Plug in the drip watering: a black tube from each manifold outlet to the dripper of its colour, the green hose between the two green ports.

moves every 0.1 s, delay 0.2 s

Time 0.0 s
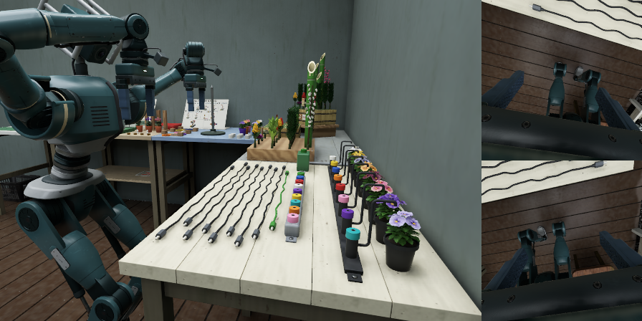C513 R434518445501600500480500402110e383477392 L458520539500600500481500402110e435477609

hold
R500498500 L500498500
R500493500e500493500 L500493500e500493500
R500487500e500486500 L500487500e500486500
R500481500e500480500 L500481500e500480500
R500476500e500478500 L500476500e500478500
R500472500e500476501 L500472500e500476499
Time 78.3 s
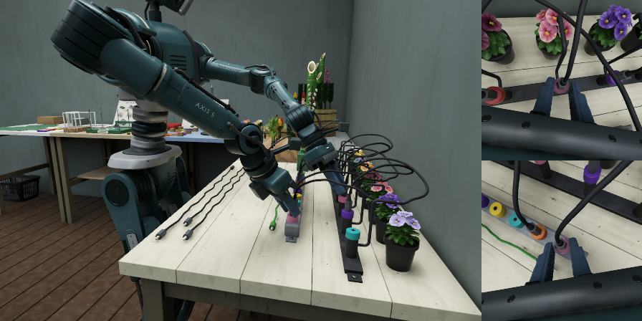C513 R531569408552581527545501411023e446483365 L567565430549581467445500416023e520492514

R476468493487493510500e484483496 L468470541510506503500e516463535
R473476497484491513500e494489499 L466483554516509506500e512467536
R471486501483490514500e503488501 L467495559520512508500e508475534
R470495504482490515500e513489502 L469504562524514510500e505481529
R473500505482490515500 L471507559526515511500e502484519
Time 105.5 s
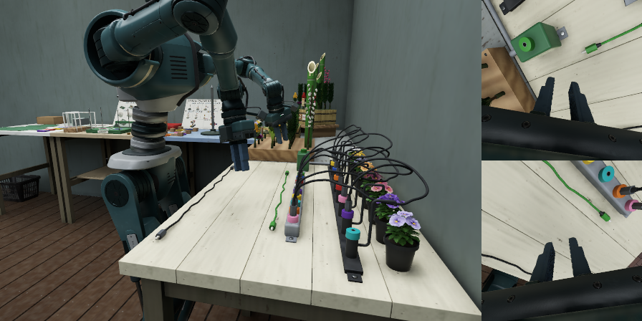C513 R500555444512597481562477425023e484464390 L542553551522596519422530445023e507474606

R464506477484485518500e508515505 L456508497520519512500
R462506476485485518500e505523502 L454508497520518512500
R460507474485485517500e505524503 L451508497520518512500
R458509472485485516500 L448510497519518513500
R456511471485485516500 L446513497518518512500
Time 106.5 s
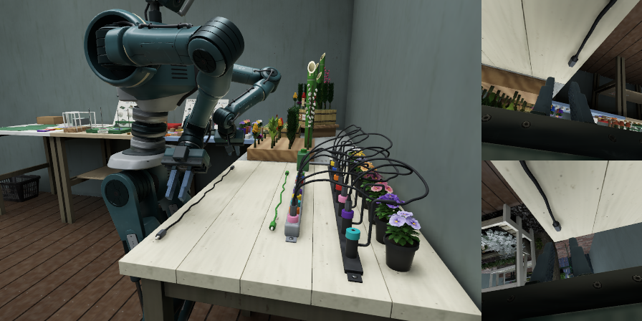C513 R460567416484572432597499476023e489484395 L491566549515571568402502520023e529493560

Re494507495 L501508503
hold
hold
hold
hold
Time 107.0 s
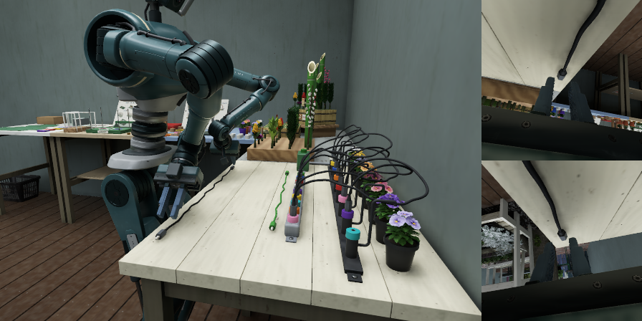C513 R458574412484570431597500477023e485492391 L489575552516571569402501522023e527498559

R499503496e495503495 L501503503
R498507492e490506490 L502507507
R497510489e485509487 L503510511500501501500
R497511488e483509485 L504511512
R497510489e484508487 L503510511500501500500
R497508490e486506489 L502509510
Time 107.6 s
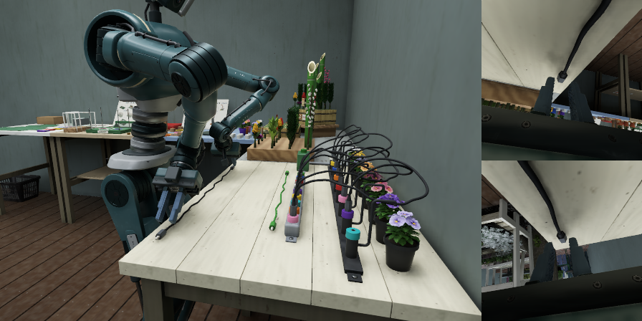C513 R457577409484570431597500477023e481494388 L490577554516571569402500522023e527499561

R498506492e488505491 L502507509
R498506494500499500500e491504493 L502506507
Re494503495
R500501498 L500501501
hold
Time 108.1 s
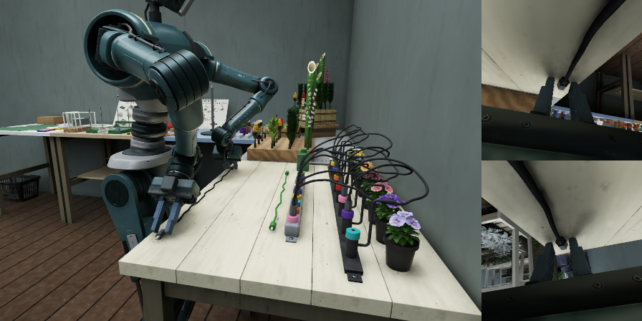C513 R456581404484570431597500478023e474498382 L491582560516571569403500523023e526499565

R500500500500500500477 L500500500500500500477
hold
hold
hold
hold
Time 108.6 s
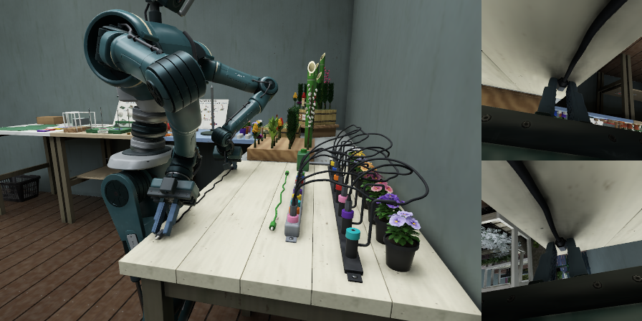C513 R456581404484570431598500478015e473498382 L492582560516571569403500523015e526499565

hold
R513487499e493492491 L508487497
R526473498501501499500e491481487 L517472493
R536463496503503496500 L524462489496497498500
R542458496505505494500 L528457488493495497500
R544455496507506492500 L530454488490494496500
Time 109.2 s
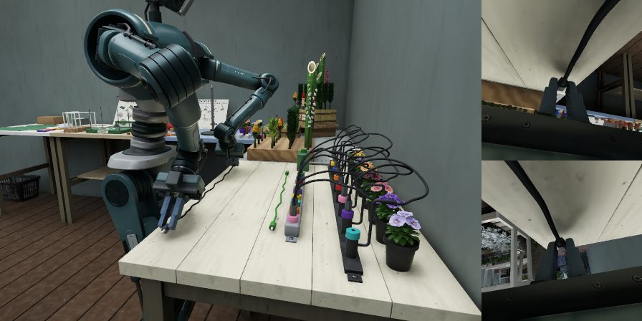C513 R461576403484571432597500477014e471494379 L495576558516571569403500523014e527494566

R544454495508507491500 L530453487488493495500
R544455495509508489500 L529454486487492494500
R545455495510509488500 L529454486486491494500
R545455494511510488500 L529455484485491494500
R546456494511511487500 L529456481484490494500e480474525
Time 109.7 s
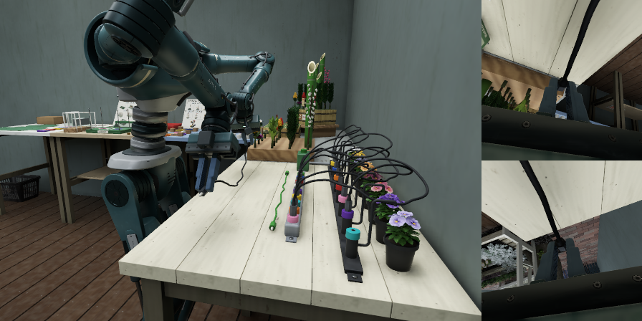C513 R484552401488582444593490465014e462475370 L510552551515582556401511510014e524471583

R547457493512511486500 L529458477483489493500e483478518
R548457491512511485500 L528460473482489493500
R549459490513512485500e493487499 L527464466482489492500
R551461489514512484500e497488501 L526468457481488492500
R548468487514512483500 L521477446480488492500
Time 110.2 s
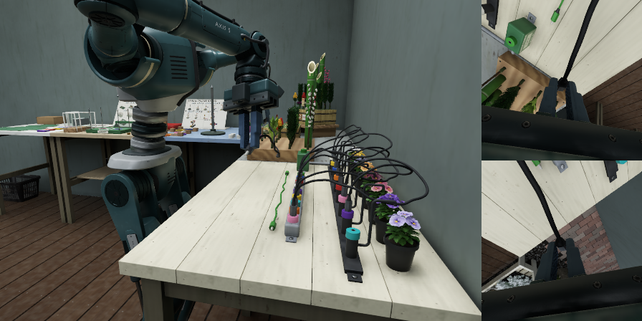C513 R509528398501593464580478445014e453466367 L526529540517593532404522486014e514458595

R544474485514513483500 L515484437479488492500
R538482485514514483500 L509490432479487492500e517494467
R532488487514513483500 L505494431479487492500e517495463
R526492489514512484500 L501497432479488492500e516499460
R522494490514512484500 L499498431480488492500e515500455
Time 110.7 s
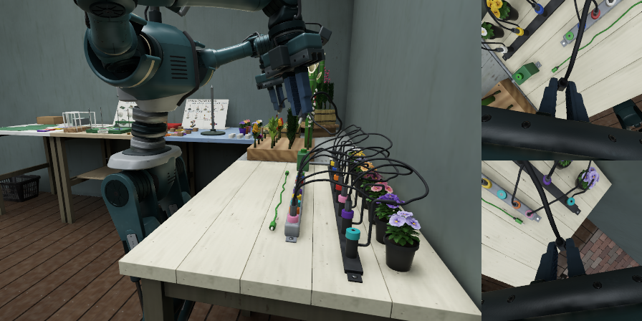C513 R533511391524596487557476421014e451463367 L536517511528596502414525455014e519453584

R519497490514512484500 L497500431481489492500
R517498491513511485500 L495501432482489492500
R515501492512511487500 L494503432482490493500
R514505492511510488500 L494506433483491493500e504510442
R514512492510509488500 L495513435485491494500
